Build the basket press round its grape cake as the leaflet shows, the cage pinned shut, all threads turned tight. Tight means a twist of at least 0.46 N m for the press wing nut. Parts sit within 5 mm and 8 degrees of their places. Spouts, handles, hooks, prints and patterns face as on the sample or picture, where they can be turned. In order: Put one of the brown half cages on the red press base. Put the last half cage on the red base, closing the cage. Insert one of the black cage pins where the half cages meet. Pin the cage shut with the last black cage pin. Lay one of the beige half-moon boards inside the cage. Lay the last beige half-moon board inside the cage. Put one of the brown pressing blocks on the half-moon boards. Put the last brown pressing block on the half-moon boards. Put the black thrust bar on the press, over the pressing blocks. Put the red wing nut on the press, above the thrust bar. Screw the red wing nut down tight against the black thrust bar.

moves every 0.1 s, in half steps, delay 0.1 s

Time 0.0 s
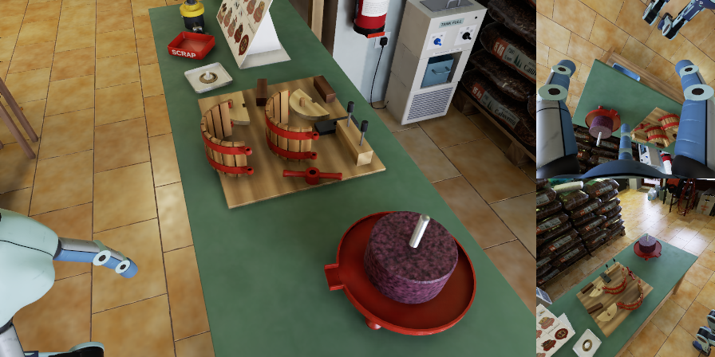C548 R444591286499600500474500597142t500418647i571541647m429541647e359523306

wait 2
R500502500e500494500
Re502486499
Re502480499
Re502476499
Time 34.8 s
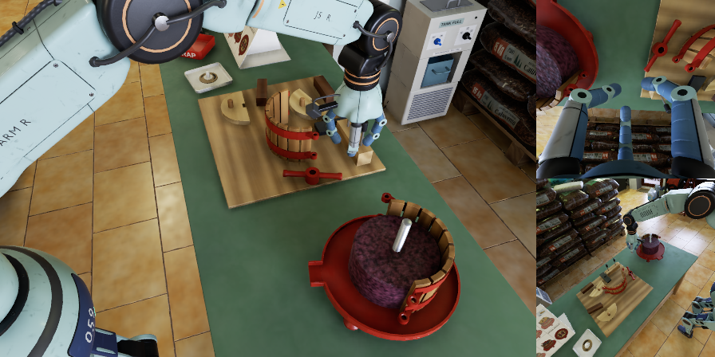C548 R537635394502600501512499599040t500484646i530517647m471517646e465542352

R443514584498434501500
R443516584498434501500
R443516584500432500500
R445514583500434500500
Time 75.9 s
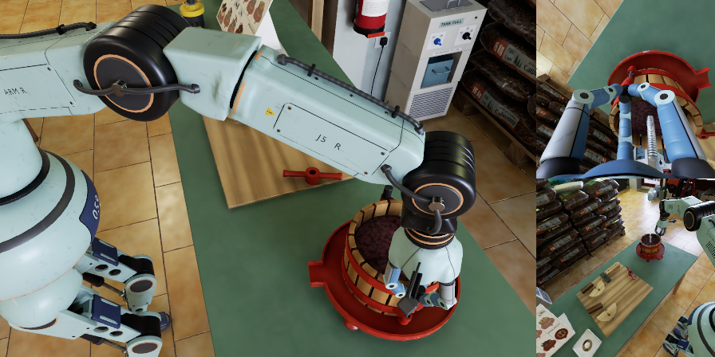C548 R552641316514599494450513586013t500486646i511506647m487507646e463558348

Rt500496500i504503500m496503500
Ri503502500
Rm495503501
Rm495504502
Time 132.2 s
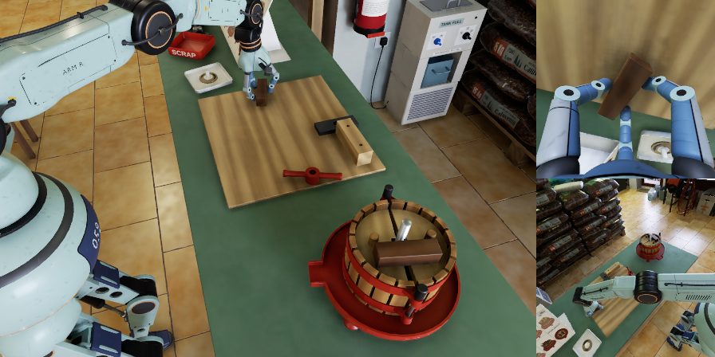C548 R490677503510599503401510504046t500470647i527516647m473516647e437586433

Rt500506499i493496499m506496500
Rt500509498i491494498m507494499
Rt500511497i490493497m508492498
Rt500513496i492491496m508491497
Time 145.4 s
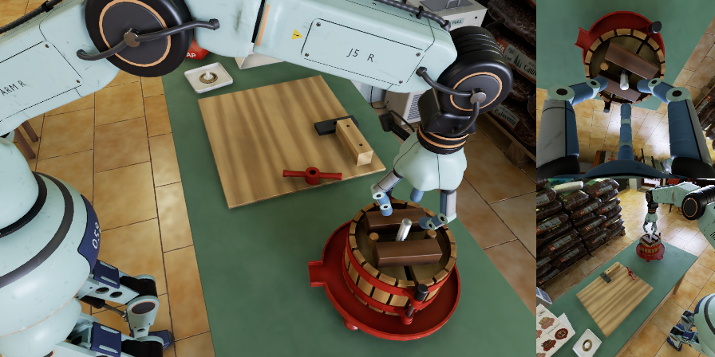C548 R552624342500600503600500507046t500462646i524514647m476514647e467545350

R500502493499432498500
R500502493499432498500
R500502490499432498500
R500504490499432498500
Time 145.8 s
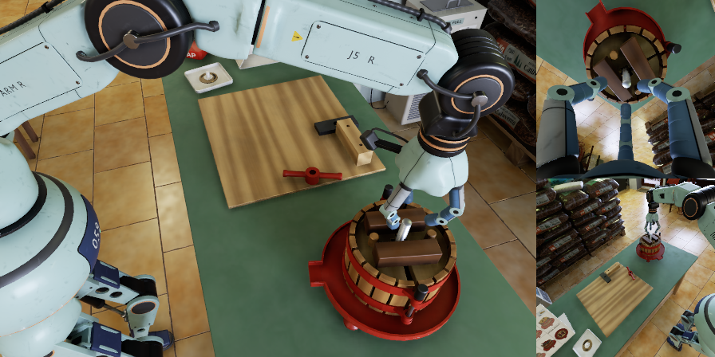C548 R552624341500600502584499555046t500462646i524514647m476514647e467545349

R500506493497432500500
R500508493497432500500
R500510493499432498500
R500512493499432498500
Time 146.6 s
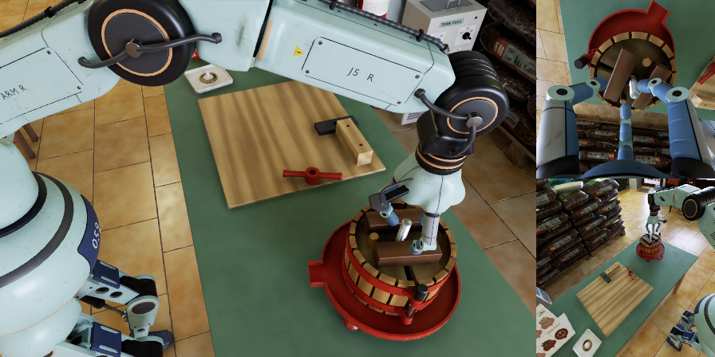C548 R552630337500600500502500600046t500462646i524514647m476514647e468547348

R500522500
R502506499500498500500
R500500500
hold
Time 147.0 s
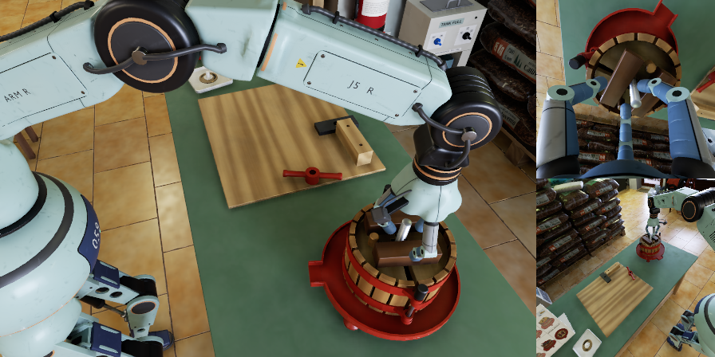C548 R552634337500600500497500600046t500462646i524514647m476514647e469549348

hold
hold
R502512499
R500522497
R500528497
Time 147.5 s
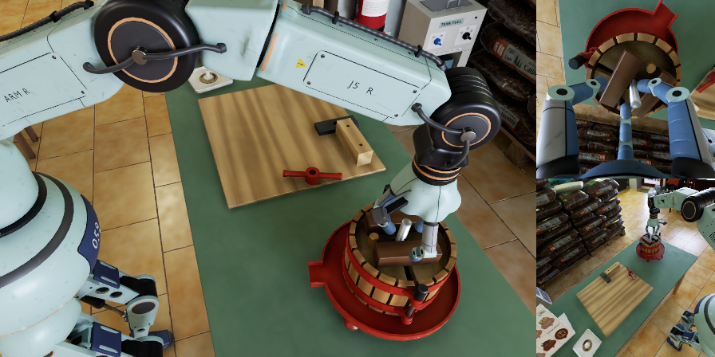C548 R552635337500600500497500600046t500462646i524514647m476514647e469549348

R500528500
R502522499
R502512496
R500504493
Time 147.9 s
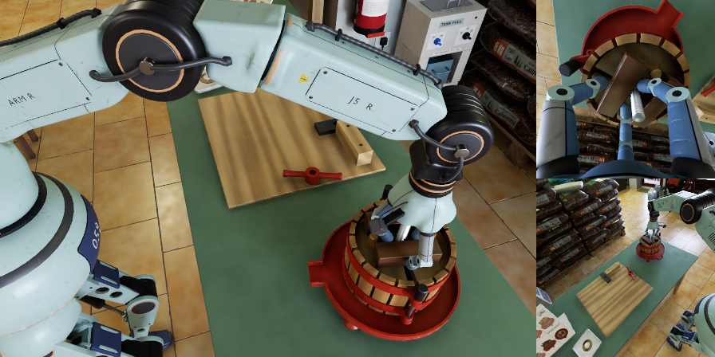C548 R552640337500600500497500600046t500462646i524514647m476514647e470552348

R500502493
hold
hold
R501500502
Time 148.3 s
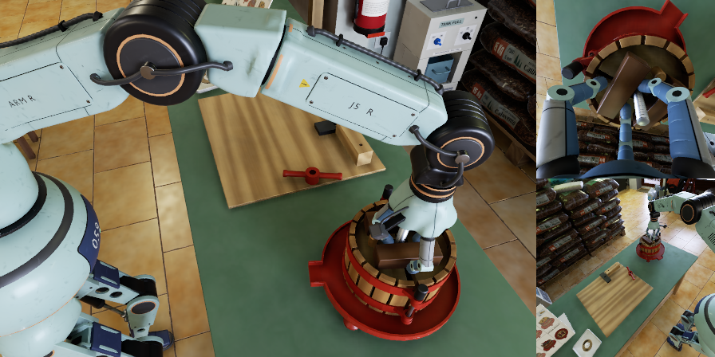C548 R552641336500600500497500600046t500462646i524514647m476514647e470552347

R500500503
R500500503
hold
hold
R500488500
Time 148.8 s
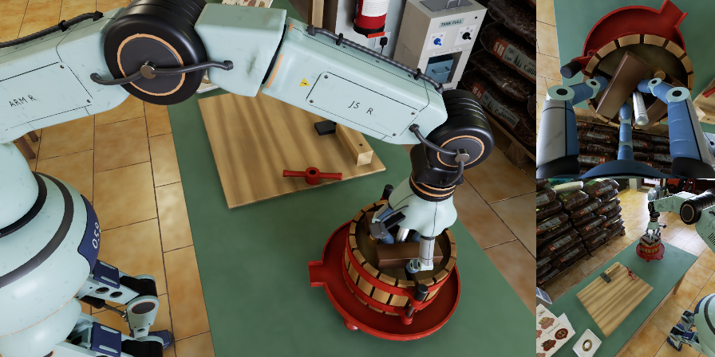C548 R552641336500600500498500600046t500462646i524514647m476514647e470552347

R500476500
R500472500
R500474500
R500484500
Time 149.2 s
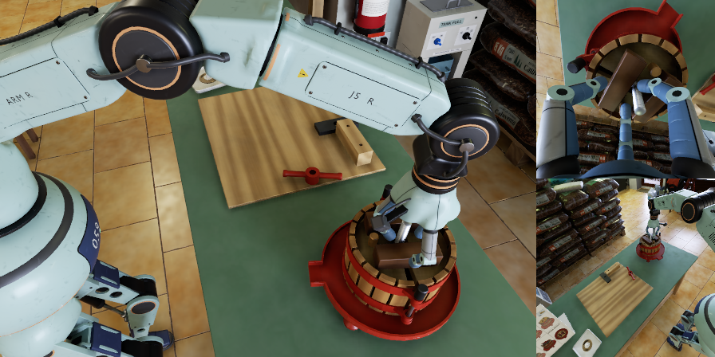C548 R552636336500600500498500600046t500462646i524514647m476514647e469551348

hold
hold
R500488500t500499501i510505500m490505500
R503474500500500497500t500487501i520511500m480511500
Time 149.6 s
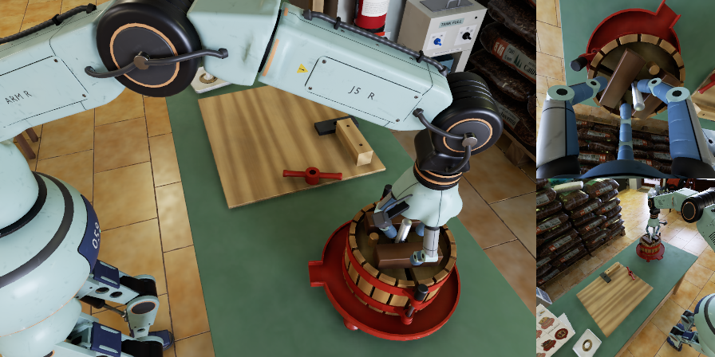C548 R552635336500600500498500600047t500462646i524514647m476515647e469550348

R515464514501500494500t500475501i529517500m471516500
R530466530503502490500t500465500i533519500m467519500
R551480552505502484500t500475499i525514499m475514499
R567496567506502478500t500486499
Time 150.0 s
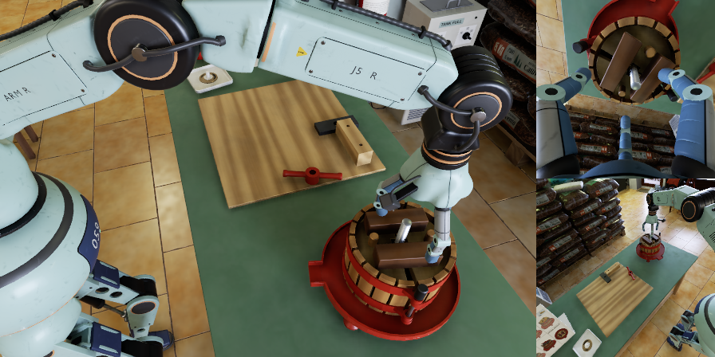C548 R557628341506600501498499600116t500433648i557533648m443533648e468548349

R575506574507504475500m495503499
R575512574505504474500
R566530566505502476500t500499500
R552544551504502482500
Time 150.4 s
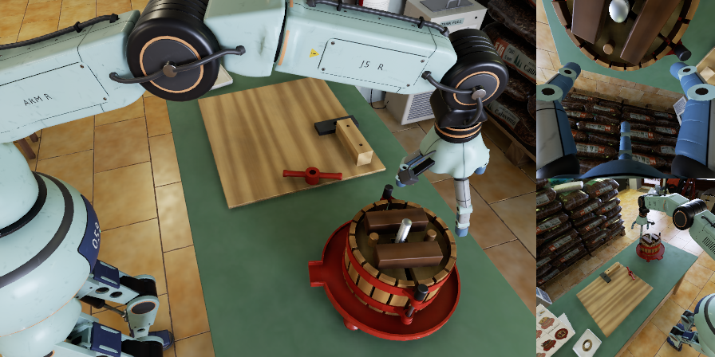C548 R573629356523597505500495600135t500425647i565537647m435538647e472557355

R531544529504502489500
R513532511
R503516500500500497500t500501500
R500506500
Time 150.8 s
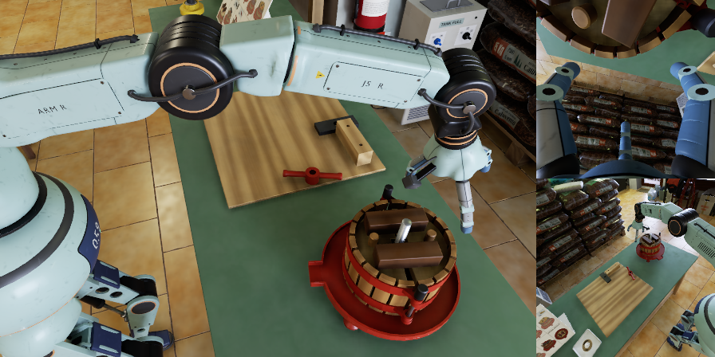C548 R579637362529595507500493600135t500424647i565537647m435538647e474566358

hold
hold
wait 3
R499500498
hold
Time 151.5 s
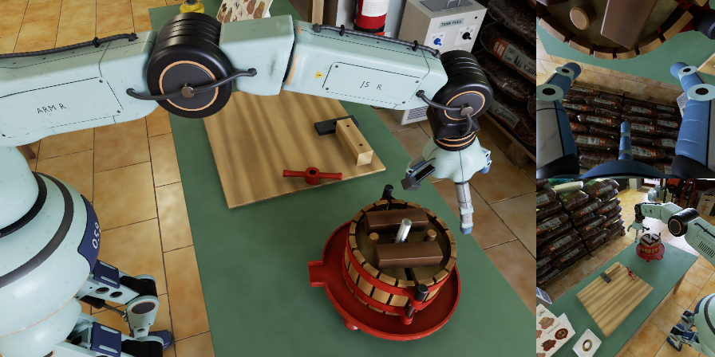C548 R579638362530595507500493600135t500425647i565537647m435538647e474566358

hold
R500500500
hold
R500502500
R500512497
R500522497
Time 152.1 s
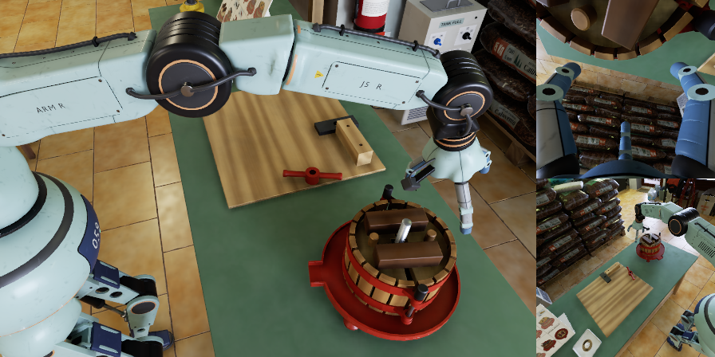C548 R579638361530595507500493600135t500425647i565537647m435538647e474565358

R500528497
R499530498
R497522500
R493510500
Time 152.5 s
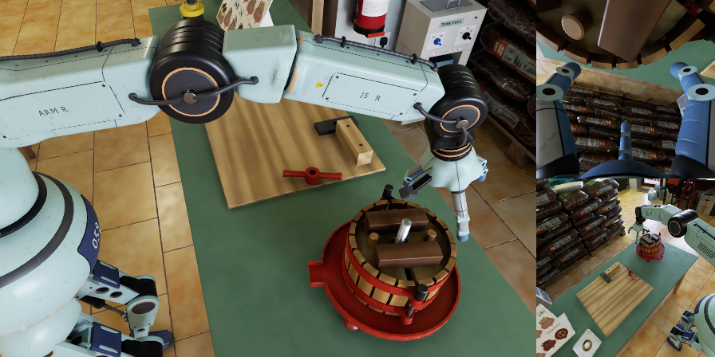C548 R579643361530595507500493600135t500425647i565537647m435538647e475568358

R492502499
R492500499
R493500500
R493500500t500499500
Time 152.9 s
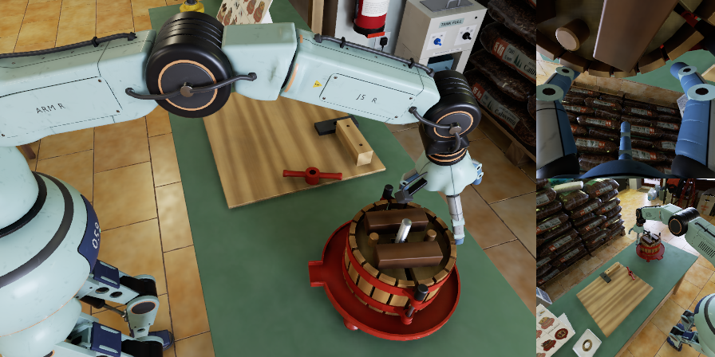C548 R577645361530595507500493600135t500425647i565537647m435538647e474565358

R496500501500500503500
hold
R500500500500500500500
Rt500500499
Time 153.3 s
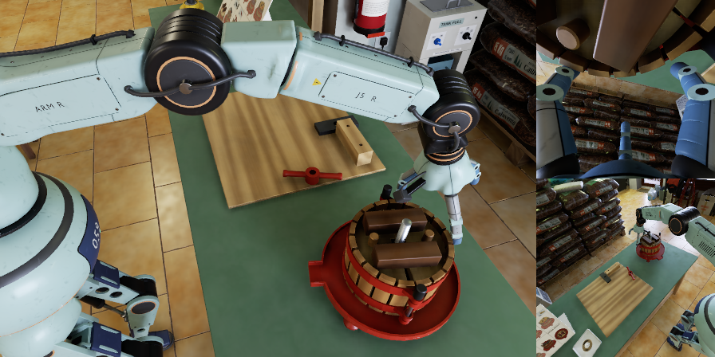C548 R576645361529596507500493600135t500424647i565537647m435538647e474564358

hold
hold
R503498500
R506494501
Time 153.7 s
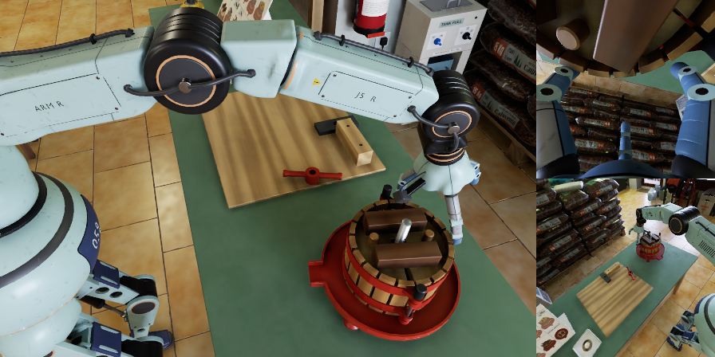C548 R576645361529595507499493600135t500425646i565537647m435538647e474564358

R504482499
R503464500t500500501
R498436501
R489422508501502502500
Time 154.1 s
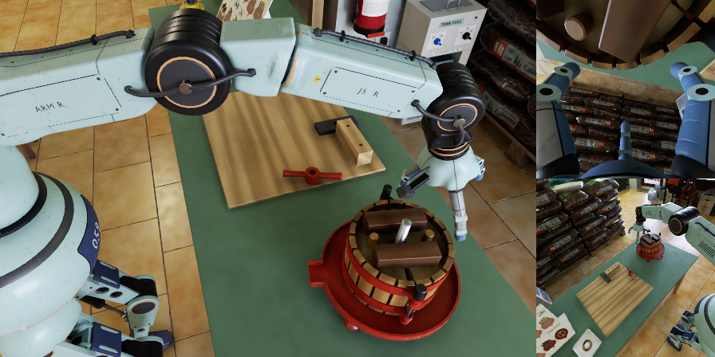C548 R577640361529595507500493600135t500424646i565537647m435538647e474564358

R455440530502510506500
R422470553503518510500
R409498562502520513500
R416518557502518513500
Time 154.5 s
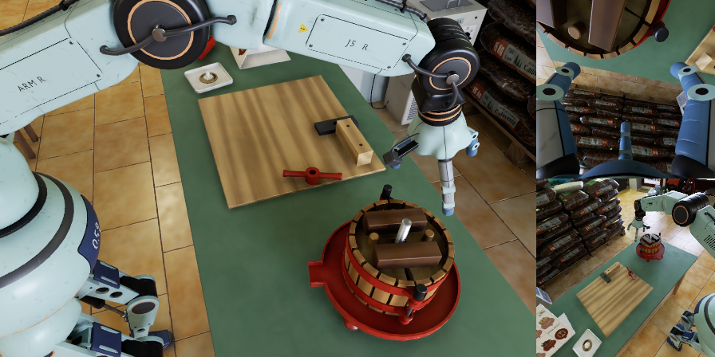C548 R568628367526596506507492599135t500424647i565537647m435538647e468546361

R445530536502512509500
R473530517
R492518506502502503500
hold
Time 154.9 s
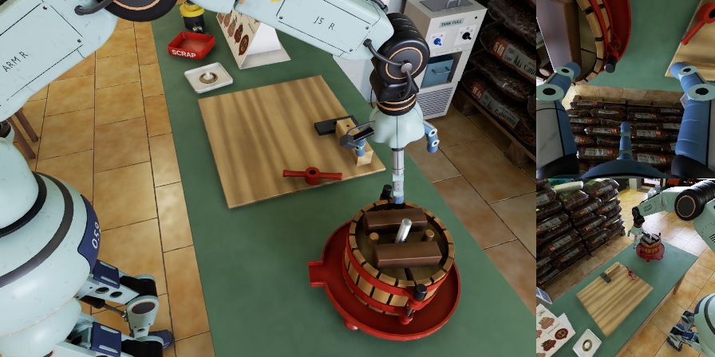C548 R555633376521598505517492598135t500424647i565537647m435538647e463537366

R500500500
hold
hold
hold
R502510499500498500500
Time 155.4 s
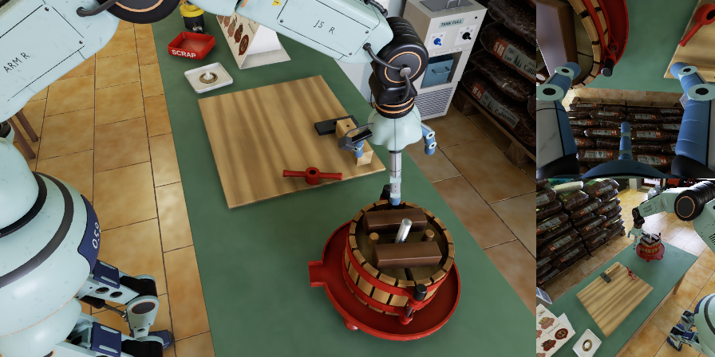C548 R555634376520598505518491598135t500424647i565537647m435538647e463538366

R504522499
R503530500
R502530499
R499522496
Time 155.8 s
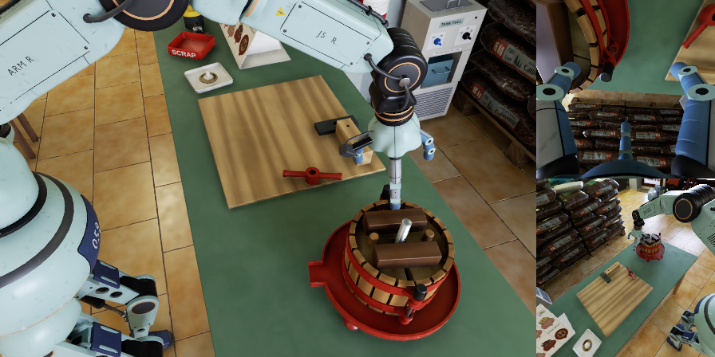C548 R556639376520598506517491598135t500424647i565537647m435538647e464540366

R500510493
R502504493
R504500495
R505500496
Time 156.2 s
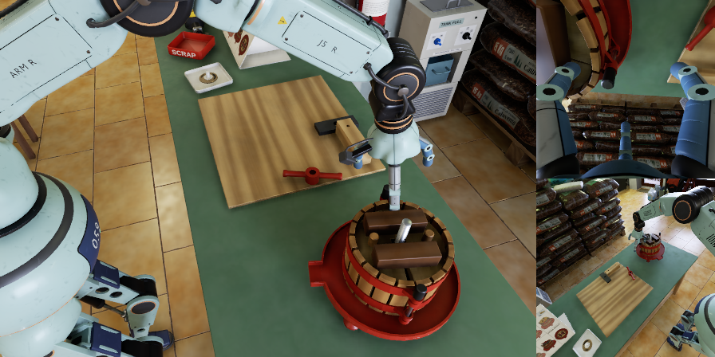C548 R556641375520598506517491598135t500424647i565537647m435538647e465542365

R503500498
hold
hold
R501500502
R501500504
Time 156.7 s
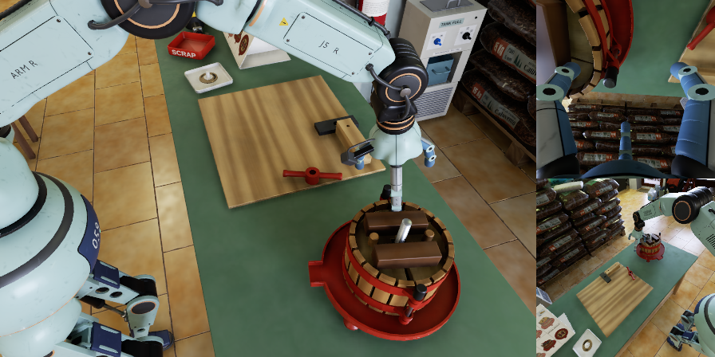C548 R556641374520598506517491598135t500424647i565537647m435538647e465542365

hold
hold
hold
R500486500t500512500i490494500m510494500
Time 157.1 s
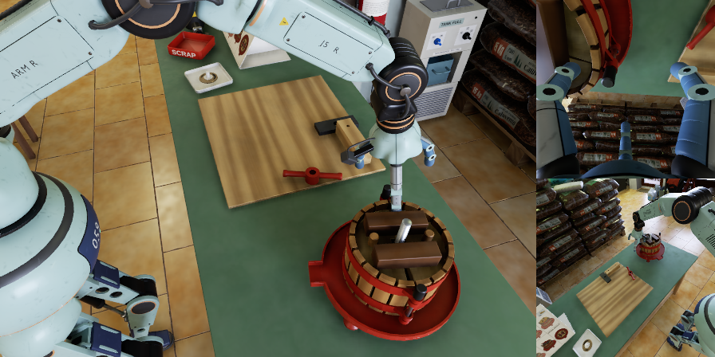C548 R556641375520598506517491598135t500424647i565537647m435538647e466542365

R498468501
R499446506i490495500m510494500
R499436516500502500500t500505500i490495500m510495500
R496460555506510498500t500504500i490494500m510494500
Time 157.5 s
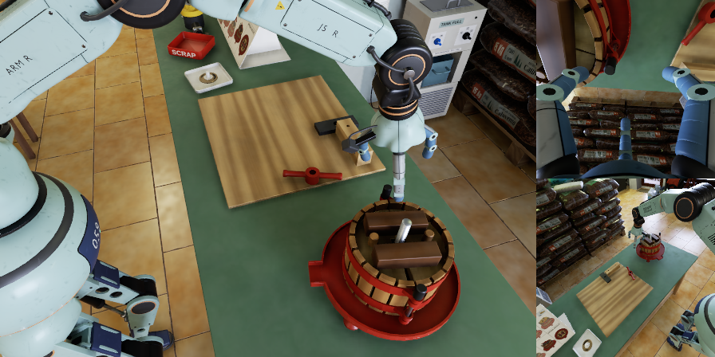C548 R556633376520598506517491598111t500436647i555532647m445532647e464539365

R494498596509518496500t500504500i490494500m510494500
R493520615512522496500t500506500i491495500m509495500
R493524619514522495500t500508500i496498500m504498500
R494524614514522495500t500509500i496498500m504498500
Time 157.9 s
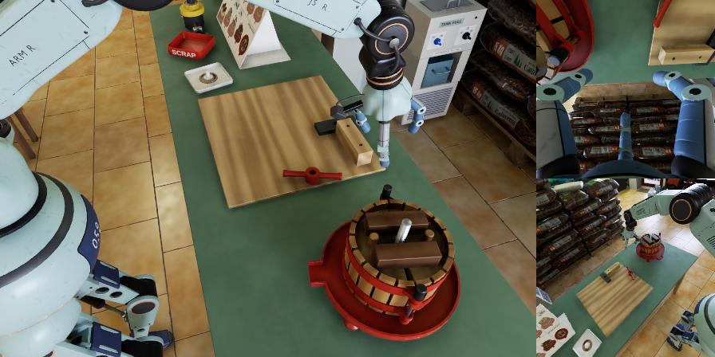C548 R555632396524597509530483594090t500442647i544525647m456525647e462537373

R494524614515522497500t500509500
R493524615515522497500t500500499i493496499m507496499
R492526618515520497500t500513498i479488495m521488495
R492526618515520497500t500506499i493496499m507496499
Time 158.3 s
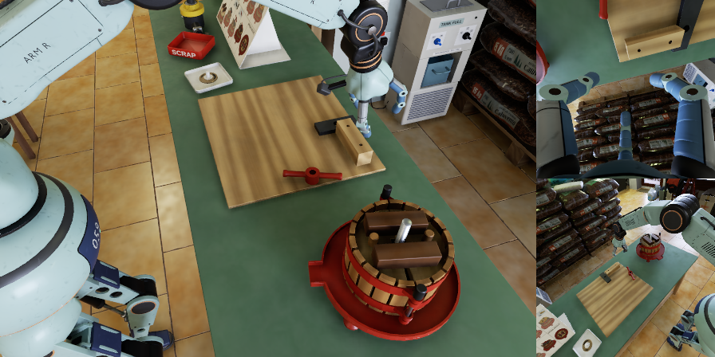C548 R554637421529595515544473586077t500450647i539522646m461522646e461542384

R493524612515520497500t500502500i506503501m494503501
R493524612516520495500
R493526615518520497500
R493534612516520498500
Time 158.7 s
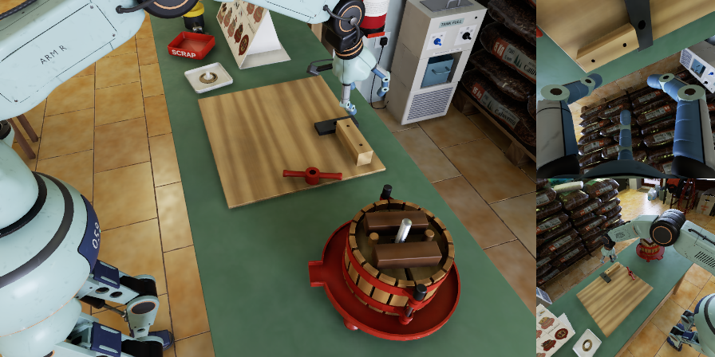C548 R553643446534592520556463574074t500454646i539522647m461522647e461550395

R494546604513518498500t500499500i501501500
R496566582513514498500
R498576554509510498500
R499564526
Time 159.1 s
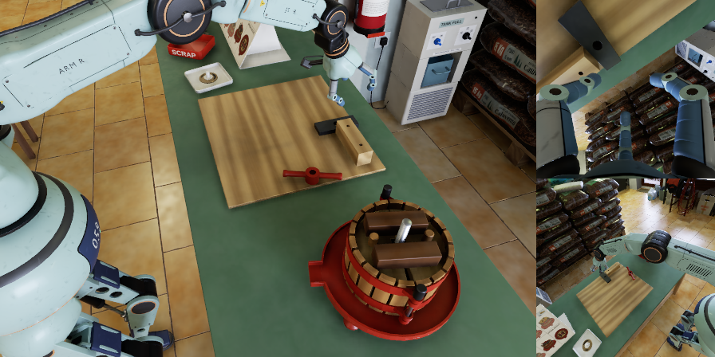C548 R552654466537590524564456563078t500453646i541523647m459523647e460566406

R499546508
R502522499502500499500
hold
hold
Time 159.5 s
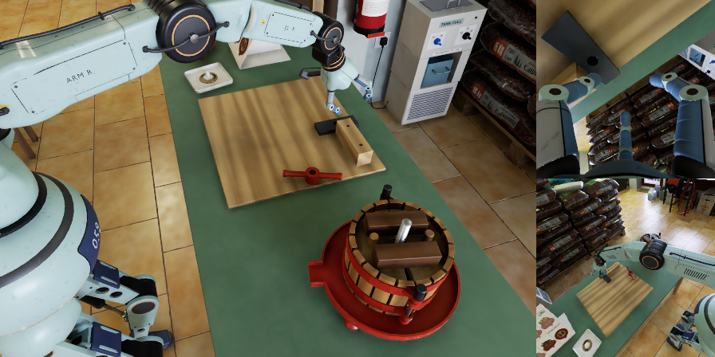C548 R552662469538589524565456562078t500453646i541523647m459523647e460576408

hold
hold
R498514501
R498530504
R501538504502498499500
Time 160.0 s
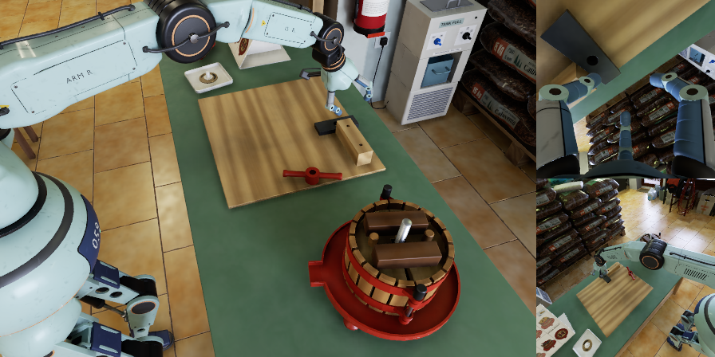C548 R552663468538589524565455562078t500453646i541523647m459523647e460577408

R500536503
R500530500
R500524500
R500516500
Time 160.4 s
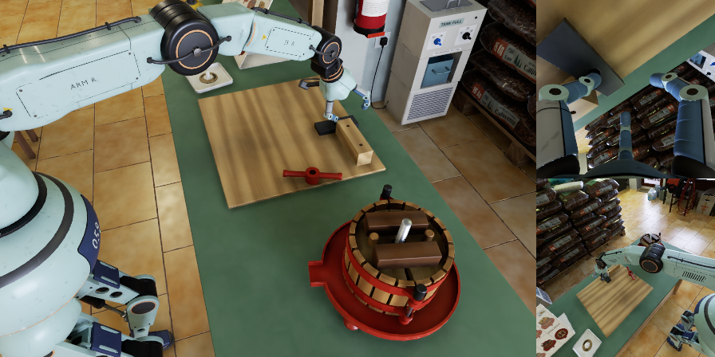C548 R552671469538589525564455562078t500453646i541523647m459523647e461583409

hold
hold
hold
R494500499500500503500
R486500498
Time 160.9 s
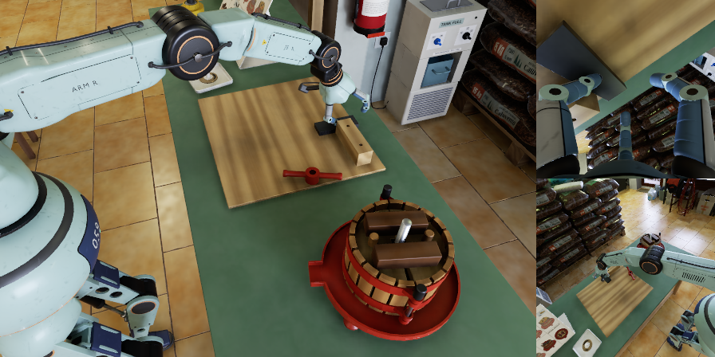C548 R552673469538589525564455562078t500453646i541523647m459523647e461585409

R475502496498500504500
R465502493496500505500
R461502491496500505500
R458502491496500505500
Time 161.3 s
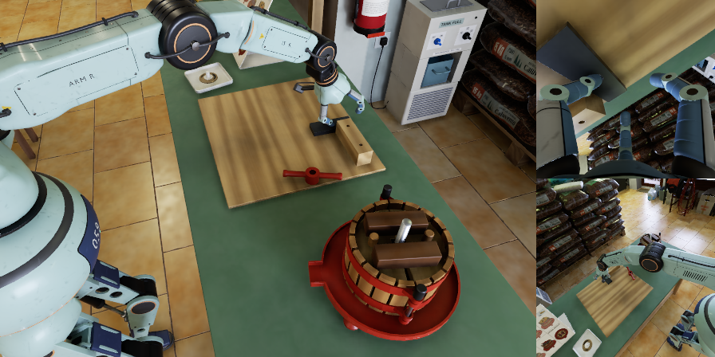C548 R547673468536590524565457563077t500454646i541523647m459523647e460578409

R460502492496500505500t500498501
R460502492495500506500t500497501
R460504492495500506500
R460504492498502507500
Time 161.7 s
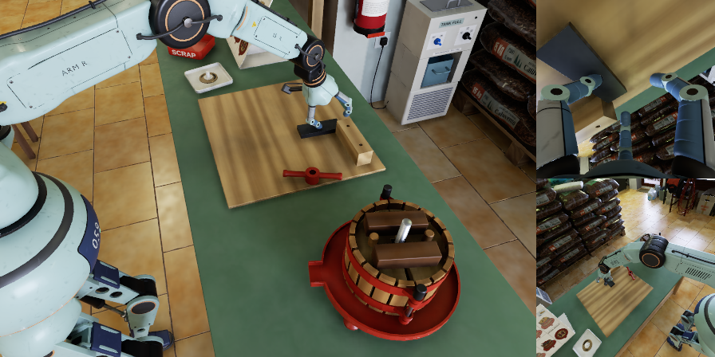C548 R538674466533592521567462564077t500454647i541523647m459523647e458569410

R461502494498500507500
R464502495496500505500
R472502496496500505500
R482502496
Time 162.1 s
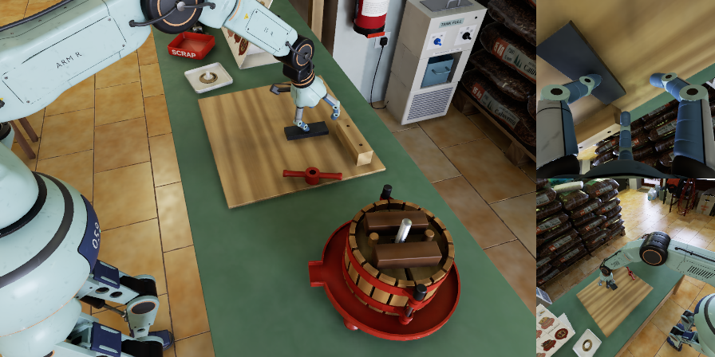C548 R530674465529594519568466564078t500452647i541523647m459523647e456563410

R490500497t500499499
hold
hold
hold
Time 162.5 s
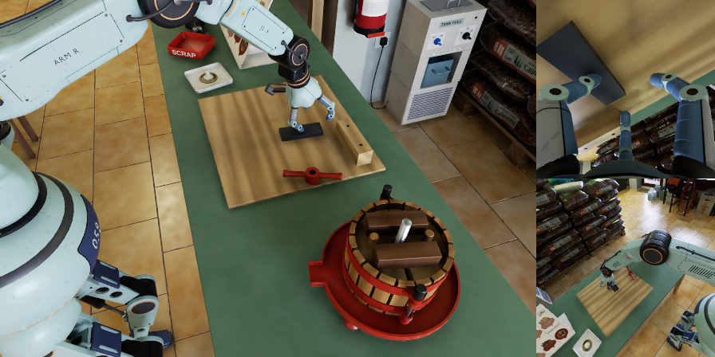C548 R527674464527594518569467565078t500452646i541523647m459523647e456562411

R502496499
R500490500
R500480500498498501500t500501500
R499474498496492501500
R494480495490476503500
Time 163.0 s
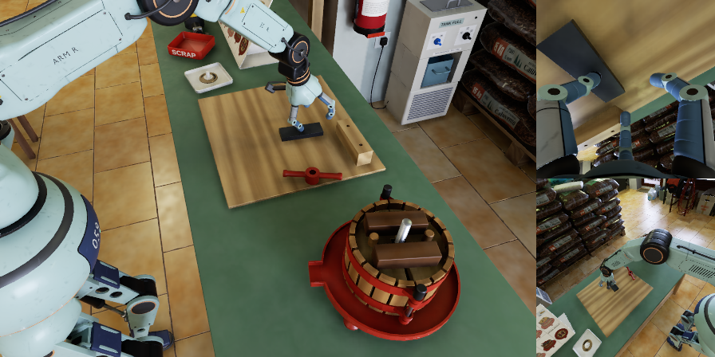C548 R527672464527595518568468565079t500452646i541523647m459523647e455560410

R487490492481456504500
R486498491476444508500
R483500490477440509500
R482500489478440511500
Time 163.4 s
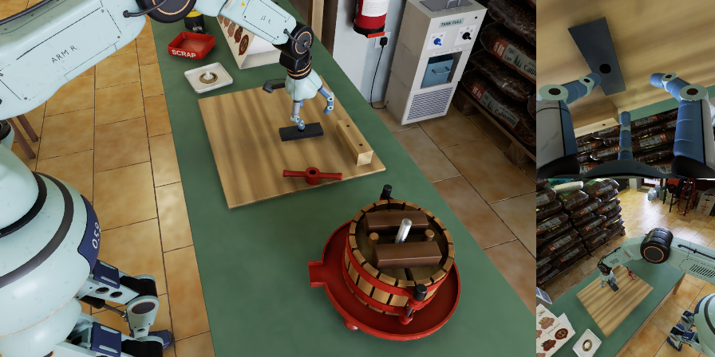C548 R524669463519597513547479586078t500453646i541523647m459523647e455560410

R482500489479438513500
R484502489482440513500
R486502491487446512500
R488502491490458510500
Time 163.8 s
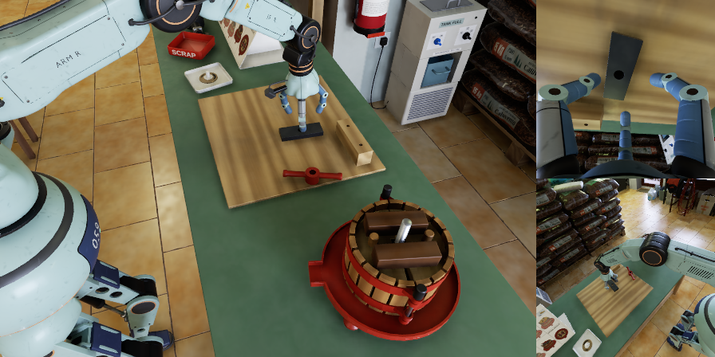C548 R520669460506600504505495600078t500453646i540523647m459523647e456564411

R494500495495474506500
R496500498498488504500
hold
hold
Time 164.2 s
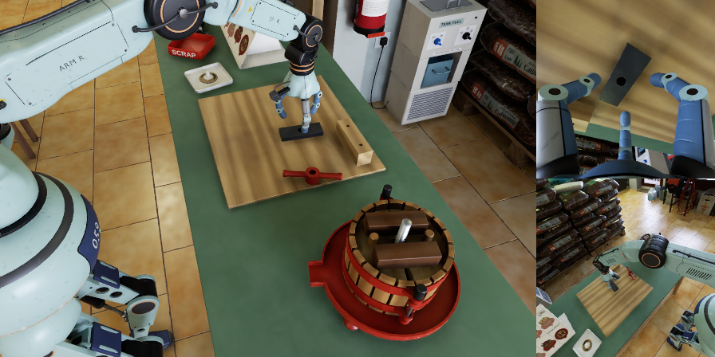C548 R518670459500600500483500599078t500453646i540523647m459523647e457567411

hold
hold
R501510502
R503522500
R503532500
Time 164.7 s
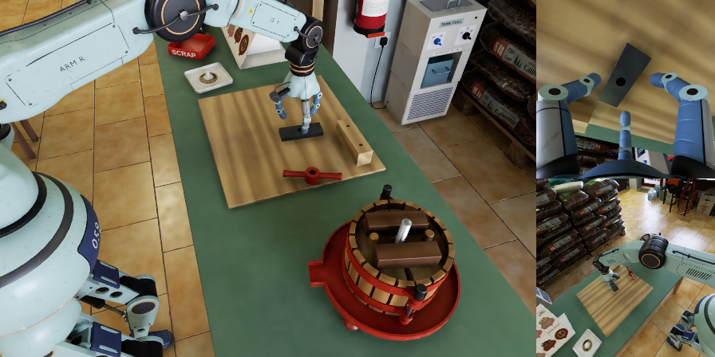C548 R518671459500600500483500599078t500453646i540523647m459523647e457568412

R501538502499500498500
R500534500
R500526500
R500514500
